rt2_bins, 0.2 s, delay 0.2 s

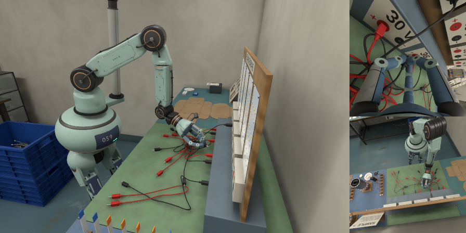R 510 193 67, 90 -1 -45, 21 -87 44, 3, tips 0 -11 146, 4 2 142, -9 10 146. Base. Camera 860 -543 556, -52 75 -40, 82 57 -1

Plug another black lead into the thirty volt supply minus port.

0 128 133 125 128 124 157 237 128 128 128 128 128 128 128 128 128 128 128 128
